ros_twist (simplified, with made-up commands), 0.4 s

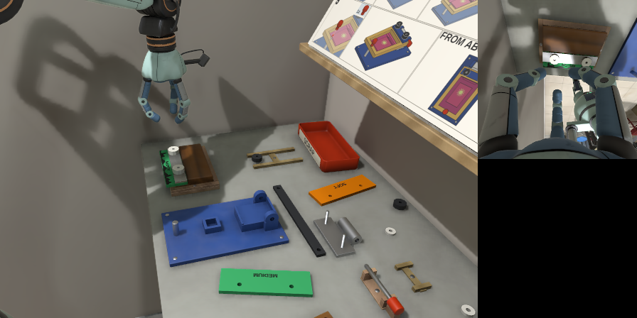R 436 206 143, 0 -1 -100, -66 -75 0, 42, tips 0 -29 147, 25 14 147, -25 14 147. Base. Camera 145 -558 523, 45 72 -53, 85 -53 0

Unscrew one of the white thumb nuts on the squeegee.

twist: {linear: {x: 0.002, y: 0.000, z: -0.107}, angular: {x: 0.00, y: 0.00, z: 0.00}}
gripper: {position: 0.042}
thumb: {thumb_x: 0.000, thumb_y: 0.000, thumb_z: 0.000}
index: {index_x: 0.000, index_y: 0.000, index_z: 0.000}
middle: {middle_x: 0.000, middle_y: 0.000, middle_z: 0.000}
cmd_vel: {linear: {x: 0.000, y: 0.000}, angular: {z: 0.000}}
